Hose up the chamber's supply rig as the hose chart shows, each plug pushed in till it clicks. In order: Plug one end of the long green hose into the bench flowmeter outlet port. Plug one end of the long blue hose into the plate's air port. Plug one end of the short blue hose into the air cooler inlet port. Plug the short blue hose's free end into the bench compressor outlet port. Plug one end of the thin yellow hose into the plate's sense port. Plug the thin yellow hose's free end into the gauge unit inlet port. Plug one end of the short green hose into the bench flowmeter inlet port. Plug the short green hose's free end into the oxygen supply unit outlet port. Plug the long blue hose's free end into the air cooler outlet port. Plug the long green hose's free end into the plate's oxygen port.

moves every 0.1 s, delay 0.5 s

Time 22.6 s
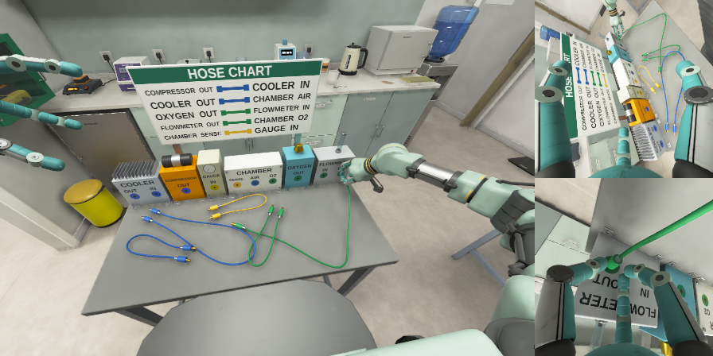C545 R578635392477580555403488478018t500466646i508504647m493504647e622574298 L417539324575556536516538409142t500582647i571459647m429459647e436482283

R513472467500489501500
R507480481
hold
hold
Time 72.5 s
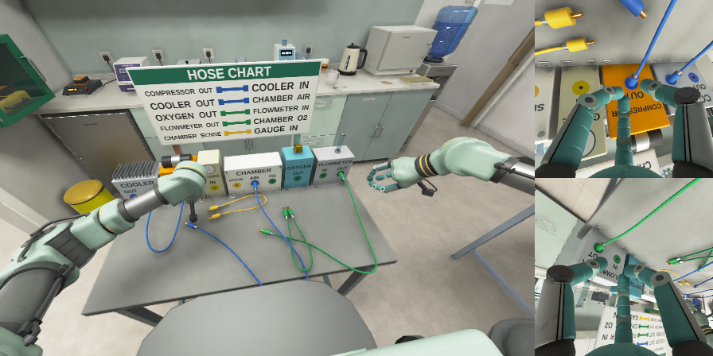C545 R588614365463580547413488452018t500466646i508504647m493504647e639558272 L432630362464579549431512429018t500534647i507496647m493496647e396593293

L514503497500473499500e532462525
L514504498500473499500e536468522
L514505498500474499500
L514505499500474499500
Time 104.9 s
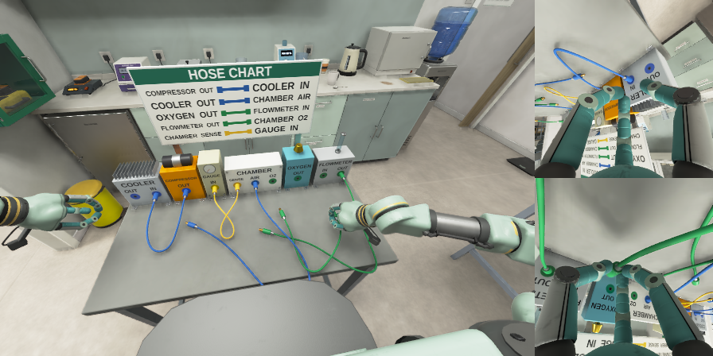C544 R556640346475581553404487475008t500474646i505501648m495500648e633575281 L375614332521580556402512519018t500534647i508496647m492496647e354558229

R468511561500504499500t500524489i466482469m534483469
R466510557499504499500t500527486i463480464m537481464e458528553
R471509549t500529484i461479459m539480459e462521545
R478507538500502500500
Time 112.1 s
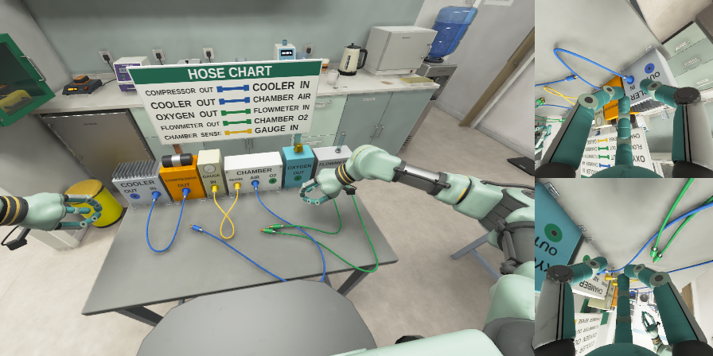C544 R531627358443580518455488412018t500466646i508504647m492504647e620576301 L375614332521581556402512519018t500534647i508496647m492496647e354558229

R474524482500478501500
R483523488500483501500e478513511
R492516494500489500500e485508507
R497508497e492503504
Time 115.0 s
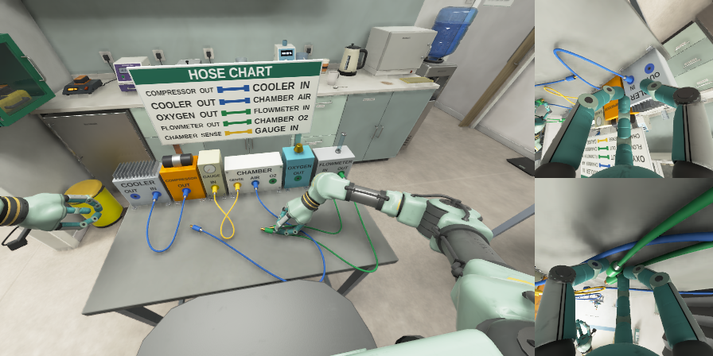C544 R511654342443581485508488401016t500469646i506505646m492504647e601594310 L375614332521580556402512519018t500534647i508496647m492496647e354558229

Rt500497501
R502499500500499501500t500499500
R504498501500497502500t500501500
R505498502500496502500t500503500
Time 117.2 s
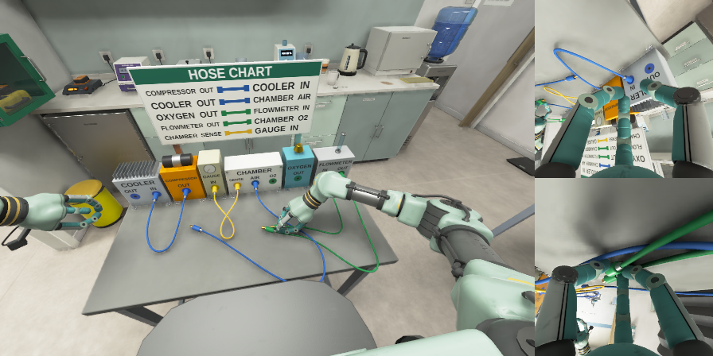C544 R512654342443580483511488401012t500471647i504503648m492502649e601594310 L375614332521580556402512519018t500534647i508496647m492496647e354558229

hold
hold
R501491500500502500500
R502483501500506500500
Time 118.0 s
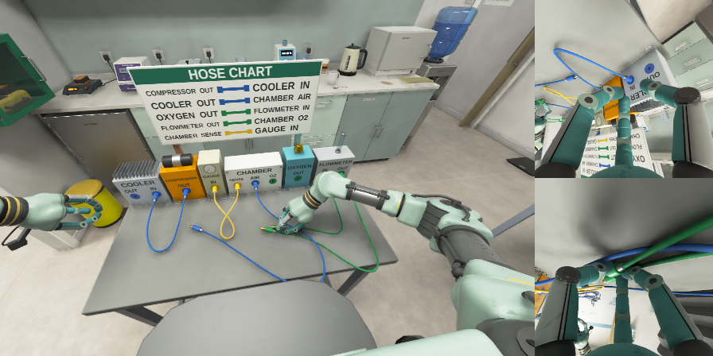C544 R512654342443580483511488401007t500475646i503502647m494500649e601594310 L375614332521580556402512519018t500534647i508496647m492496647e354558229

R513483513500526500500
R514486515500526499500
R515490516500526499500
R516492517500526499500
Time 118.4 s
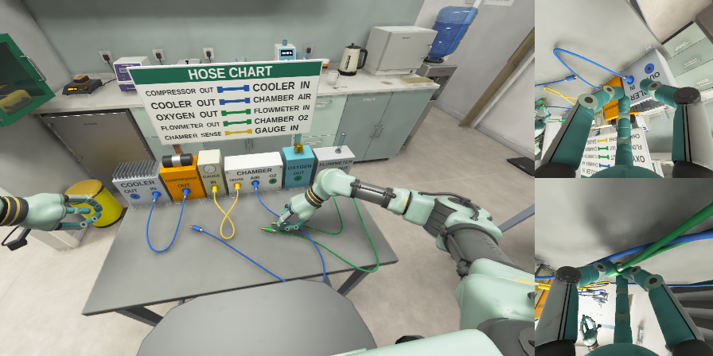C545 R513648343441580489501488401007t500475646i503502647m494500649e605591309 L375614332521580556402512519018t500534647i508496647m492496647e354558229

R516494517500526500500
R516495517500526500500
R516497518500526500500
R516498519500526499500
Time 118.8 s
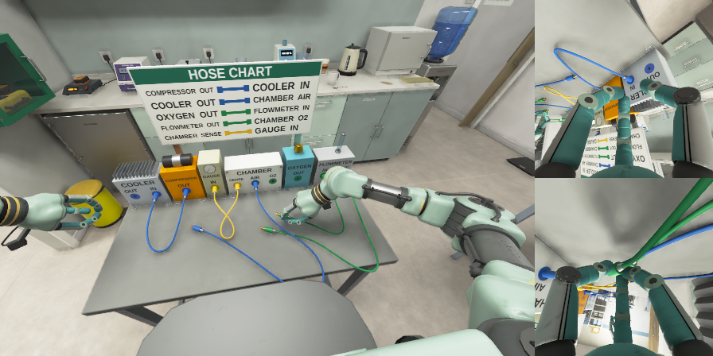C544 R516643348441581506474487404007t500475646i503502647m494500649e610588306 L375614332521580556402512519018t500534647i508496647m492496647e354558229

R515500520500526499500
R514500520500527499500
R513501521500527500500
R512502521500527500500
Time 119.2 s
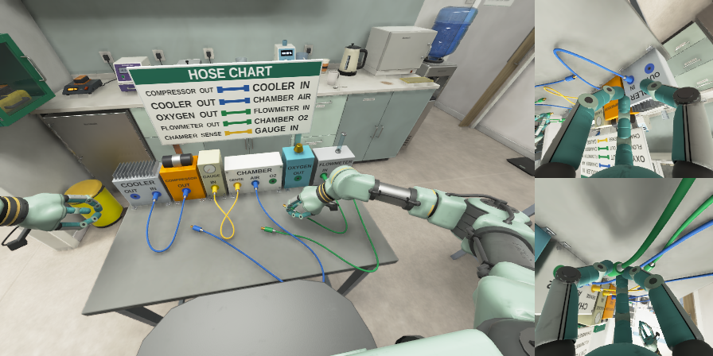C544 R521641354445581522448487416007t500475646i503502647m494500649e613586304 L375614332521580556402512519018t500534647i508496647m492496647e354558229

R511503522500526500500
R510504523500526499500
R507504524500526499500
R505505525500525499500
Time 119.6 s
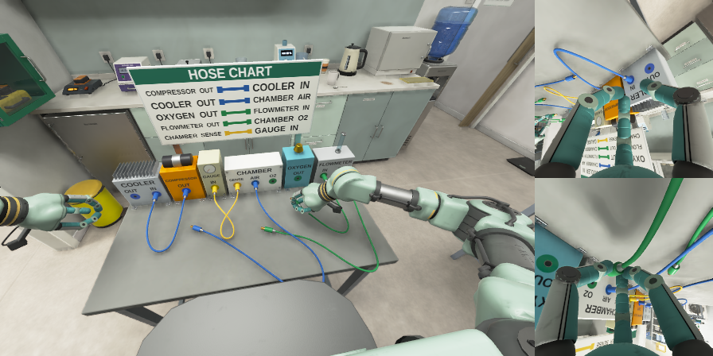C544 R526641361454582536426488434007t500475646i503502647m494500649e613587303 L375614332521580556402512519018t500534647i508496647m492496647e354558229

R502505524500521500500
R501505521500516500500
R501503514
R501501507
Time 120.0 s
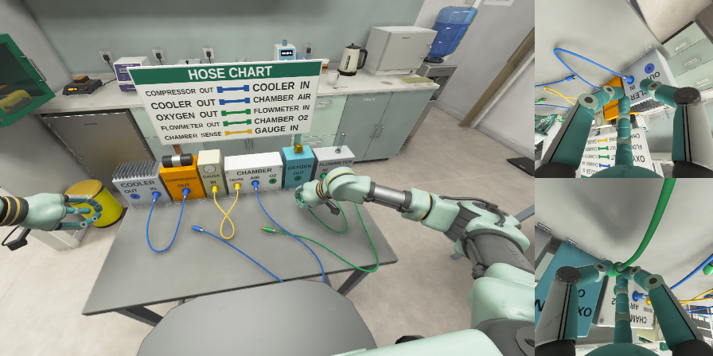C544 R530642368466582547410487458007t500475646i503502647m494500649e610590305 L375614332521580556402512519018t500534647i508496647m492496647e354558229

hold
hold
hold
hold
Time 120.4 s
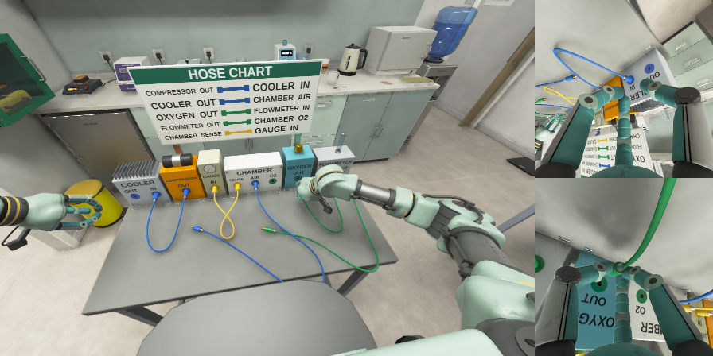C545 R531644377479582553403488481007t500475646i503502647m494500649e604593308 L375614332521581556402512519018t500534647i508496647m492496647e354558229

R501492505503496501500
R501487510506491501500
R501486516507490501500
R500490519505491501500
R499495519503495501500
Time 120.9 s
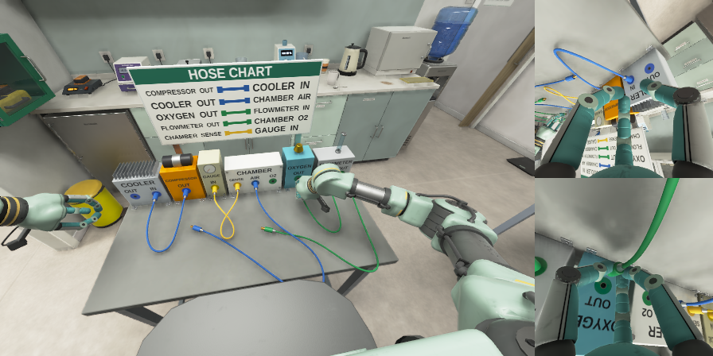C544 R531645379481582554402488485007t500475646i503502647m494500649e602593309 L375614332521580556402512519018t500534647i508496647m492496647e354558229

R498497517
R497498515
R497498514
R498498515
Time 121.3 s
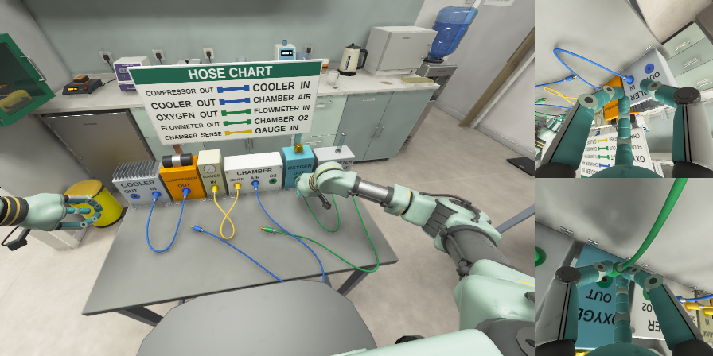C545 R531642381477580556403488477007t500475646i503502647m494500649e604592309 L375614332521580556402512519018t500534647i508496647m492496647e354558229

R498498514
R498498513
hold
hold
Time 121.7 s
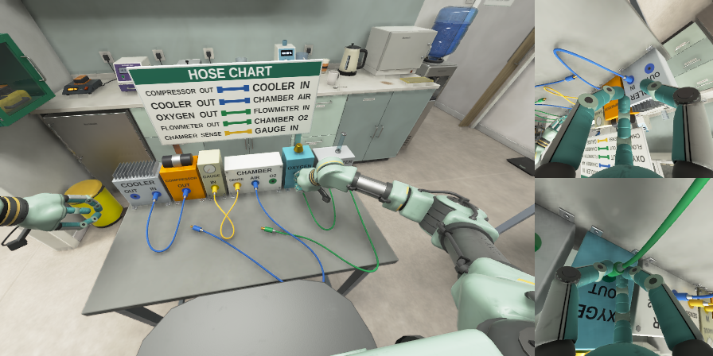C545 R530641387474578557405488473007t500475646i503502648m494500649e602592310 L375614332521581556402512519018t500534647i508496647m492496647e354558229

hold
R500498501
R501498496
R501498495
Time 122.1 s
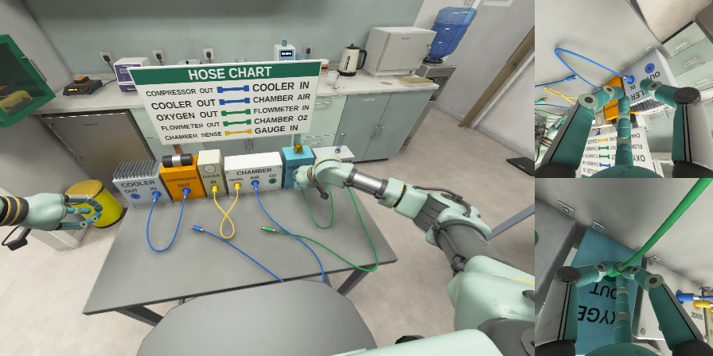C544 R530641391474578556404488473007t500476646i503502648m494501649e599592313 L375614332521580556402512519018t500534647i508496647m492496647e354558230

hold
hold
hold
Rt500512494i474485477m528487476
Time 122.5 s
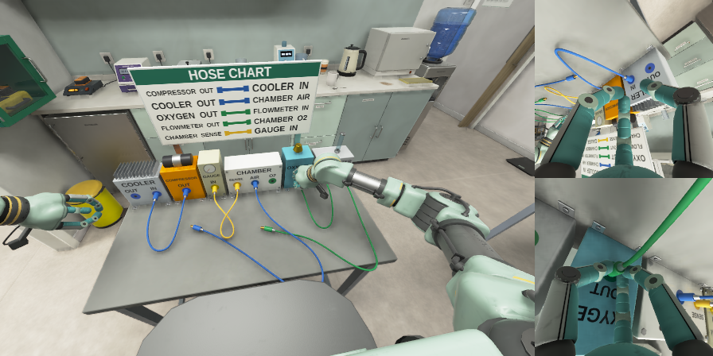C544 R529641391474579556404488473007t500476645i504502648m495501649e599592314 L375614333521580556402512519018t500534647i508496647m492496647e354559231

Rt500484499i504502499m497505499
Rt500483499
Rt500482499m500504499
Rt500496501i501501500m501502499
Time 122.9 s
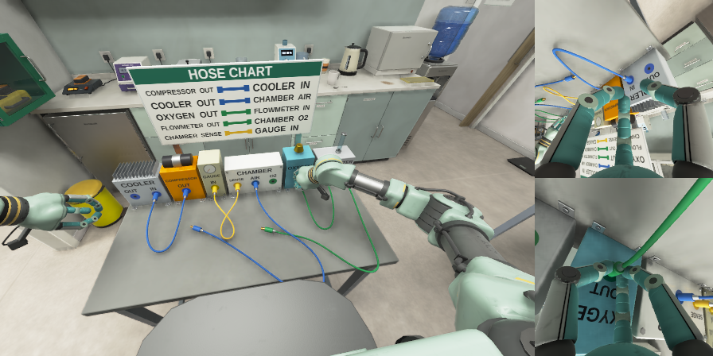C545 R530641389474578557404488473007t500475646i503502648m494500649e601592311 L375614332521581556402512519018t500534647i508496647m492496647e354558229

Rt500505502
Rt500509502
hold
hold
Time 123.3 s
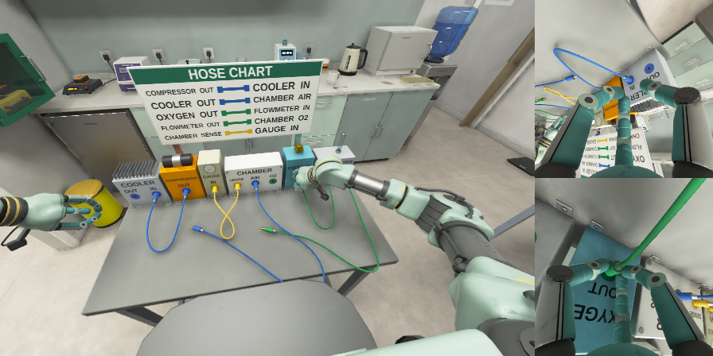C545 R530641389474578557405488473018t500464645i506503647m492502648e601592311 L375614332521580556402512519018t500534647i508496647m492496647e354558229

hold
Rt500501500
hold
hold
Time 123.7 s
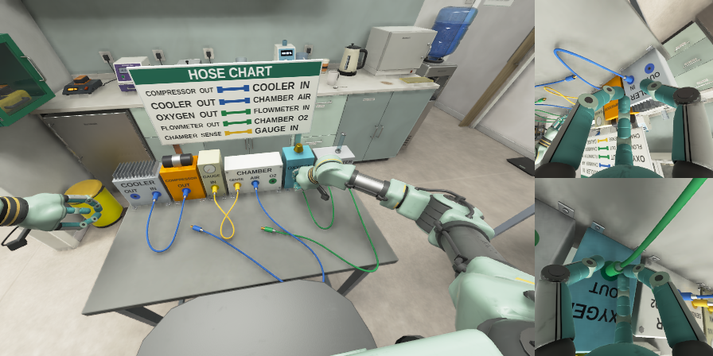C544 R530641389474578557404488473020t500463646i507504647m492504647e601592311 L375614332521580556402512519018t500534647i508496647m492496647e354558229

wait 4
R503491495500499500500 L508500500500496500500
R506482489500498500500 L515502502500492500500
R515469481499497500500 L526506504500485500500
R525463474499496500500 L533508505500481500500
R537462470499494500500 L539510506500477500500
R546466468499494500500 L541509507500476500500e504514533
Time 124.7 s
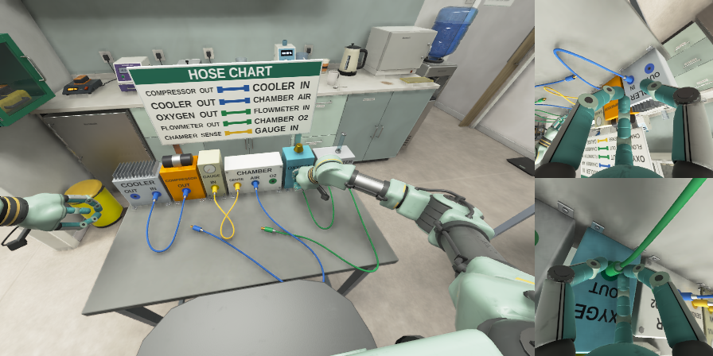C545 R530641389474578557404488473018t500466647i507504647m492504647e601592311 L375614332521580556402512518018t500534647i508496647m492496647e354558229

R553472470499493500500 L541509508501475500500e507515541
R558478472499494500500 L540509509501474500500
R561481475499494500500 L540509509501474500500
R562484477499494500500 L540509509500474500500
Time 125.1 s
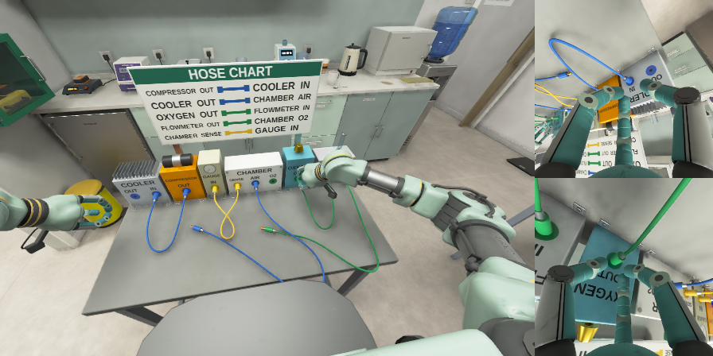C545 R534632383472578556405488470018t500466647i507504647m492504647e607587309 L383617333512581558401512503018t500534647i508496647m492496647e355559231

R563485479498493500500 L540509509500474500500
R563484482499493500500 L540509509500474500500
R564483485499494500500 L539509509501474500500
R561483487499494500500 L539510508501475500500
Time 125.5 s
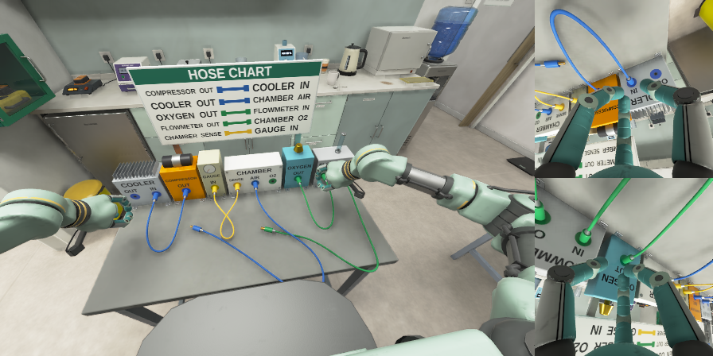C544 R550624374469579553408488464018t500466647i507504647m492504647e621578299 L394620336496581559403512477018t500534647i508496647m492496647e356564242

R552485489499495500500 L538510508501475500500
R540487492 L537510508501475500500
R523490495500497499500 L537511509500474500500e548505558
R511494498 L536512509500474500500e550499555
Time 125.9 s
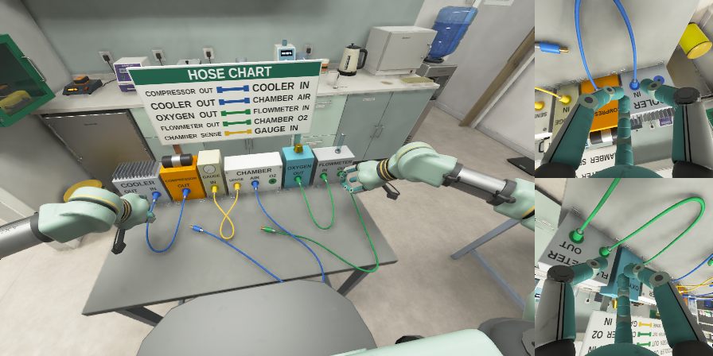C544 R570619368465579550410488457018t500466647i507504647m492504647e633568284 L406624339480581555414512451018t500534647i508496647m492496647e362571260

L536513509500475500500
R500498499500500500500 L534515508500475500500
L532518507500475500500
L529520506500475500500
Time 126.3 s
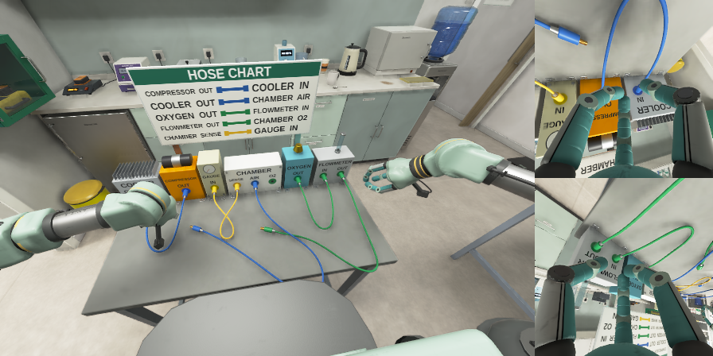C544 R586615365463580547413487453018t500466647i507504647m492504647e638561274 L418628342465581548430512430018t500534647i508496647m492496647e374576280

L522520504501479500500
L514518502501483500500
L506513500501489500500
hold
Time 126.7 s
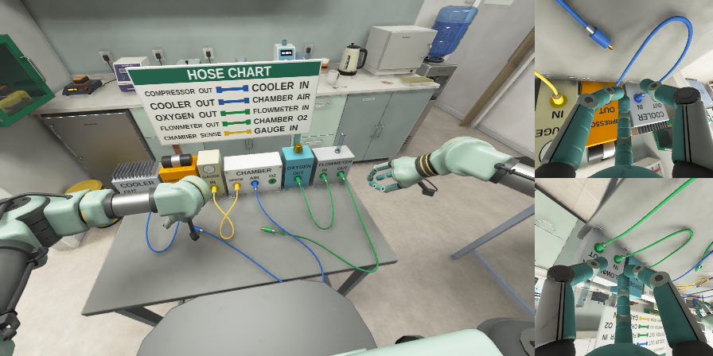C545 R588614365463580547413488452018t500466647i507504647m492504647e639560272 L429632344453581537452512413018t500534647i508496647m492496647e390576296

hold
L499499499500500499500
hold
hold
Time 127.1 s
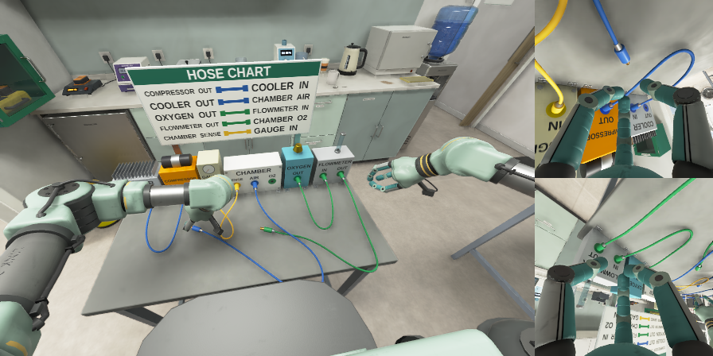C545 R588614364463580547413487452018t500466647i507504647m492504647e638560272 L436639346446580525473512404018t500534647i508496647m492496647e403575305

hold
hold
hold
R497498498 L498499498
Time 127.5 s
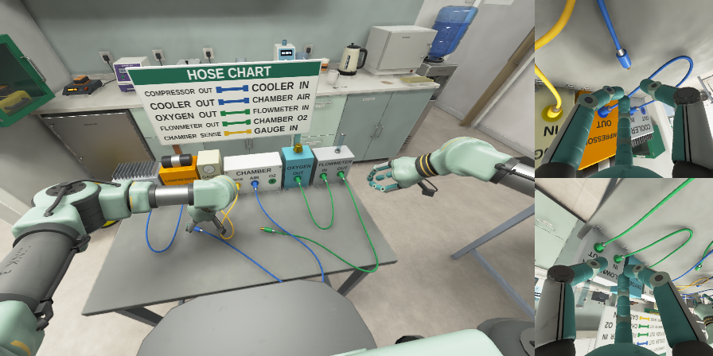C545 R588614364463580547413487452018t500466647i507504647m492504647e639560272 L436640346445580524476512404018t500534647i508496647m492496647e405576306

hold
L498499498
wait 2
L502506497500502500500
L506515496500505500500
L507527495500507500500e505531492
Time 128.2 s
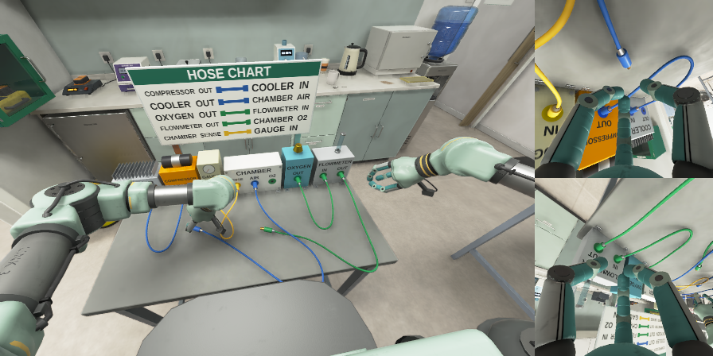C545 R588614364463580547413487452018t500466647i507504647m492504647e639560272 L436640346446580524476512404018t500534647i508496647m492496647e405576306

L506534496500508500500
L503533497500507500500
L501525498
L500514498
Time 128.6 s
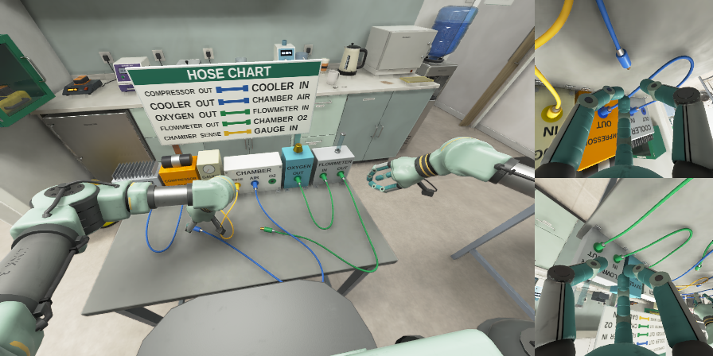C545 R587614364463580547413487452018t500466647i507504647m492504647e639560272 L436641346446580524475512404018t500534647i508496647m492496647e404576305

hold
L500501498
hold
hold
